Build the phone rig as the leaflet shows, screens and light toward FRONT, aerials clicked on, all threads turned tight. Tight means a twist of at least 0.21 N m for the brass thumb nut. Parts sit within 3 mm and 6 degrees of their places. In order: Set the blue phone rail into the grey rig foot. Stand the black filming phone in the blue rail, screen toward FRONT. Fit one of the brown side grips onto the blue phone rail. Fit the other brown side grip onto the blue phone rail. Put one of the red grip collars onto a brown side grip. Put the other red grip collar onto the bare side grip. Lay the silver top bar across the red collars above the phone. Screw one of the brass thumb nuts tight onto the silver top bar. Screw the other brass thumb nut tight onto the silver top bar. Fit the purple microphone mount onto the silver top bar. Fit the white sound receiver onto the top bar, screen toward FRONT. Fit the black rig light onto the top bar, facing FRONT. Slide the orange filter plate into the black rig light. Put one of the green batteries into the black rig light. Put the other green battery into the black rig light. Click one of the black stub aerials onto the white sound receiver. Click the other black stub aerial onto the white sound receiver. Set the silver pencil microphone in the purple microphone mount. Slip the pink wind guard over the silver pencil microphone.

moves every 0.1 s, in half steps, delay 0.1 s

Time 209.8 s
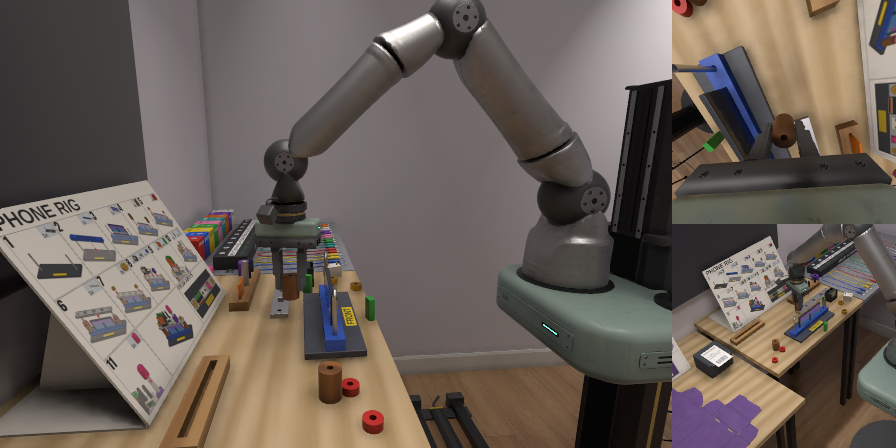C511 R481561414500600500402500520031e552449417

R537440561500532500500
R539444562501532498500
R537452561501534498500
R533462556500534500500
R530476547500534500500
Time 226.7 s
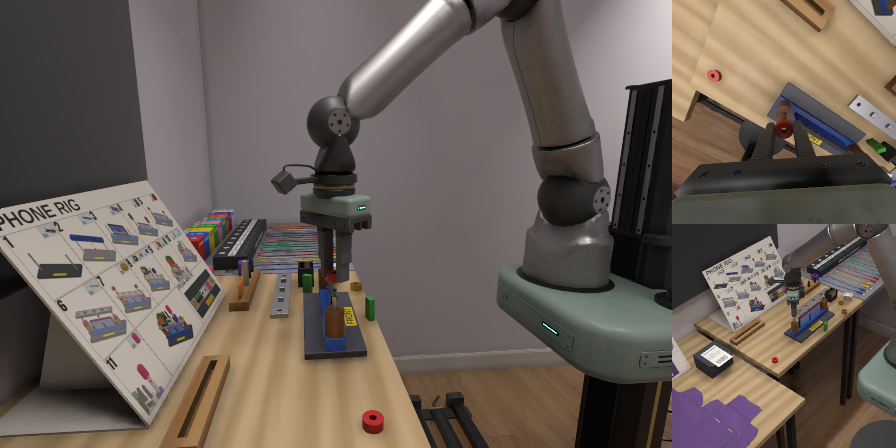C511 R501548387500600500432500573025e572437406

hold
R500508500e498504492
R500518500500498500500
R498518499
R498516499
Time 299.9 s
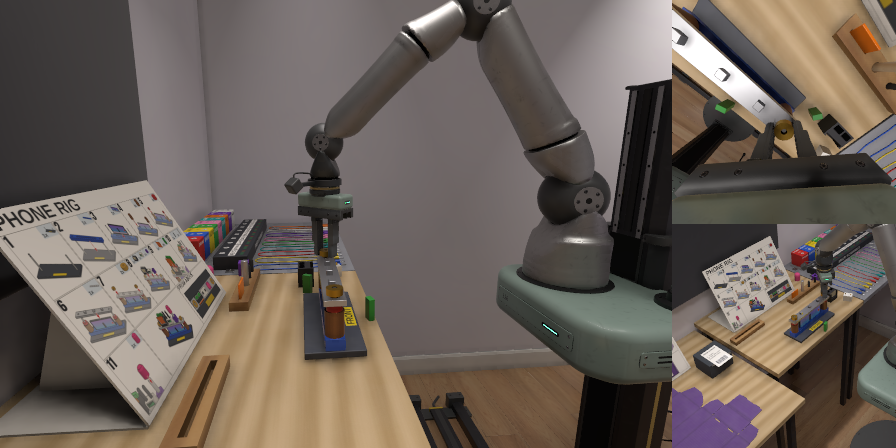C511 R496554439500600500425500567026e566439427

R502500501500610500500
R502500501500610500500
R502500501500608500500
R502500501500608500500
R503500499500608500500
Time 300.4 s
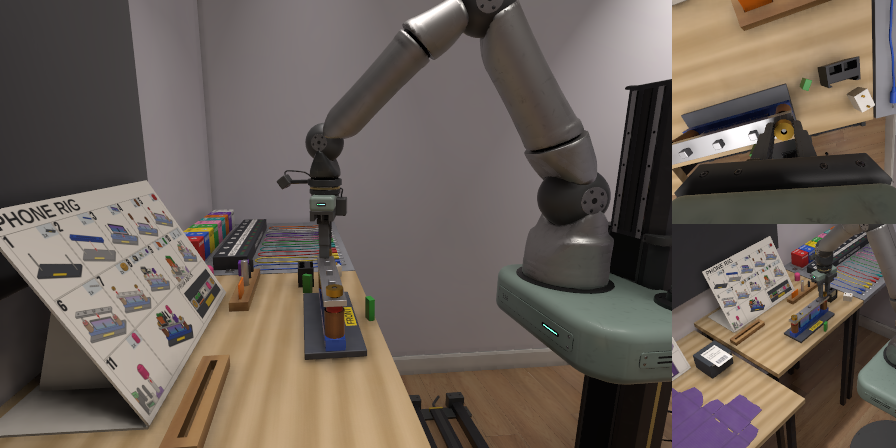C511 R496554439499600500521500598026e565439421

R501500498498608499500
R501500498497608501500
R501500498499608502500
R501500498500608500500
R501500498499608502500
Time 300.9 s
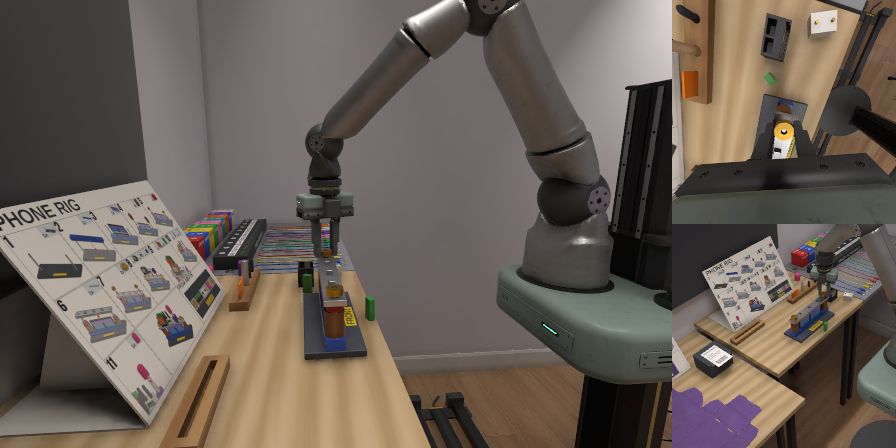C511 R496554439500600501595500532026e564441413

R501500498499608502500e493510462
R500500500500610500500
R500500500500610500500
R500500500499608502500
R500500500499608502500
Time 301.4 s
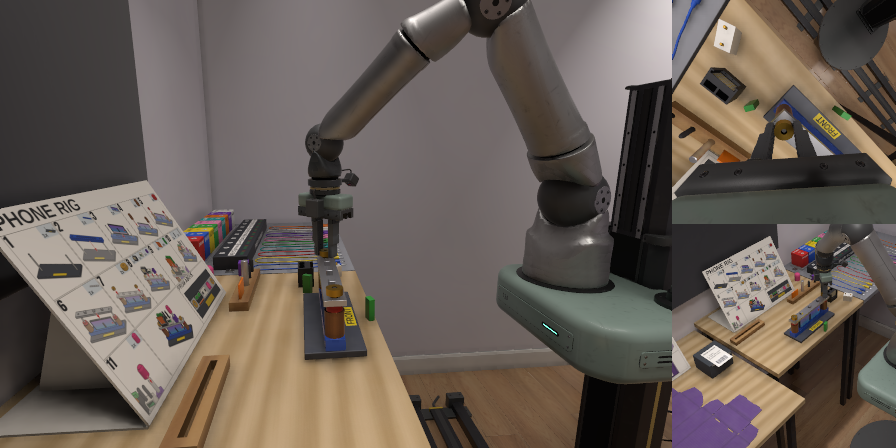C511 R496554439500600500574500433026e561444403

R500500500500608500500
R500502500500608500500
R500500500500604500500
R500500500500580500500
R500500500500554500500
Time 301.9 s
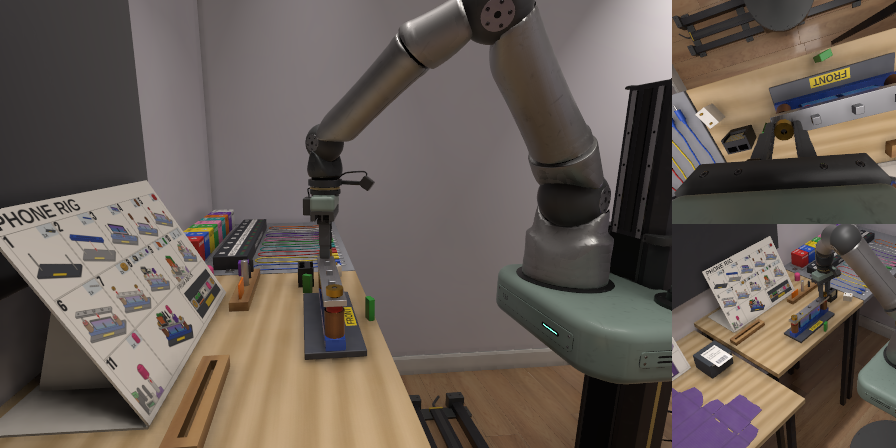C511 R496554439500600500484500401026e559449393

R500500500500528500500
R500500500500508500510
hold
R500500500500492500500
R500500500500454500500
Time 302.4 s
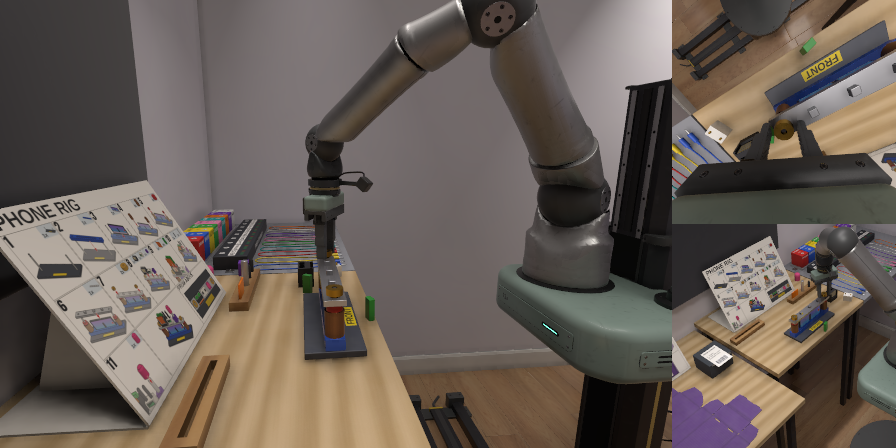C511 R496554439500600500467500406036e558451390

R500502500500412500500
R502500501500394500500
R500500500500392500500
R500500500500392500500
R500500500500392500500
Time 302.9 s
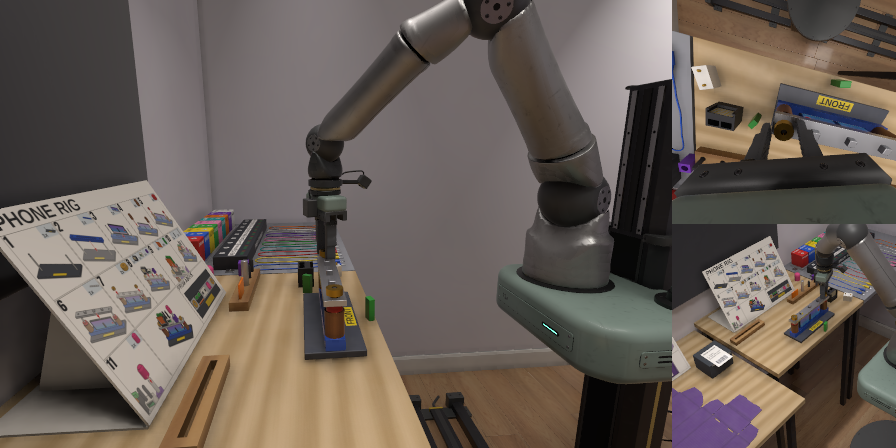C511 R496555439500600500551500414036e560446399

R500498500500392500500
R500498500500392500500
R500500500500392500500
R500500500500392500500
R500500500500392500500e506494525
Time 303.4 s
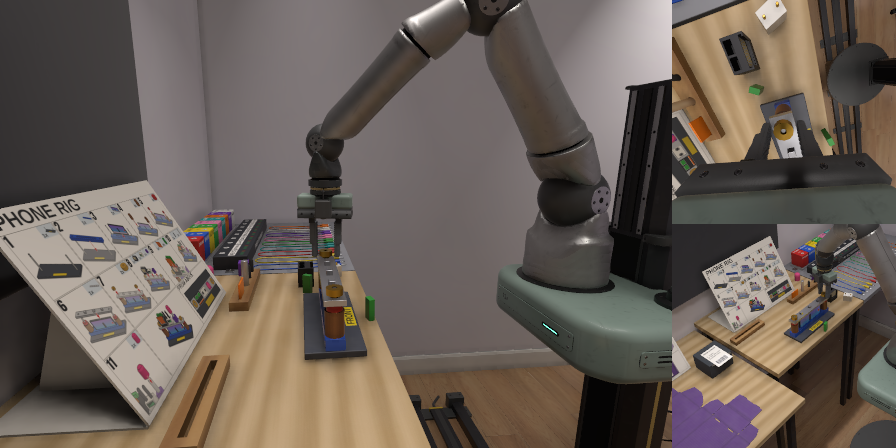C511 R496554439500600500600500501036e563442409

R500500500500392500500
R500500500500392500500
R499500502502392501500
R500500500500392500500
R501500498501392498500
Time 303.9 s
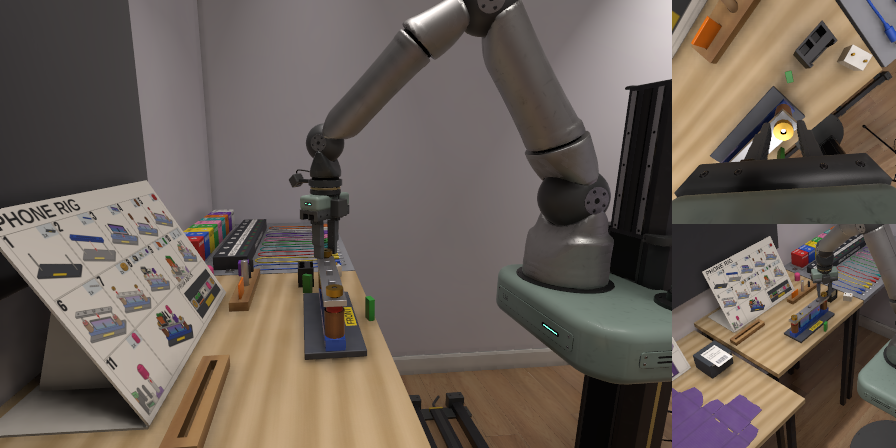C511 R496554439499600500549500587036e564440417

R500500500500392500500
R500500500500392500500
R500500500500394500500
R500500500500392500500
R500500500500392500500
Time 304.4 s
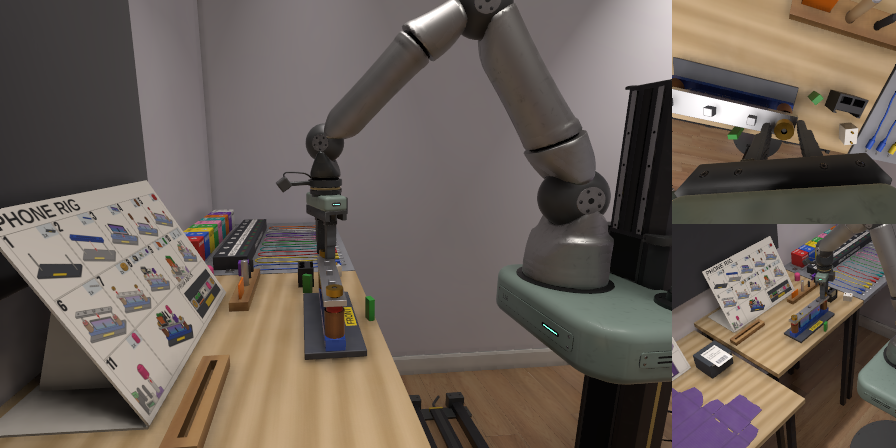C511 R496554439500600500450500587036e565439425

R500500500502392501500
R500500500502392501500
R500500500501392498500
R500500500501392498500
R500500500500392500500
